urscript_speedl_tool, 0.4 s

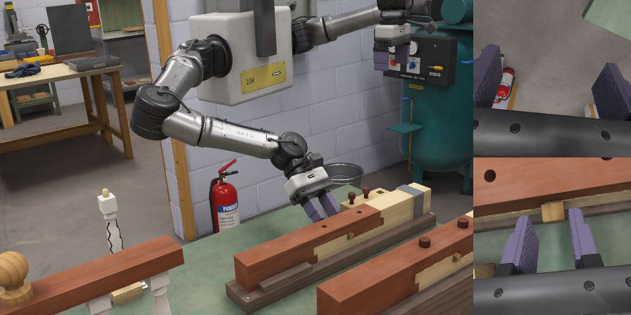R 157 531 1000, 39 68 -62, -85 0 -53, 34. L 402 269 1351, 0 100 0, -73 0 -69, 94. Base. Camera 609, -3 35 94, 100 8 0

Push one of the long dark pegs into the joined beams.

speedl(in_tool([0.035, -0.085, -0.093, -0.01, -0.70, 0.00]), a=5) # right
rq_move(163) # right
speedl(in_tool([0.000, 0.000, 0.000, 0.00, 0.00, 0.00]), a=5) # left
rq_move(0) # left
set_base([0.000, 0.000, 0.000])
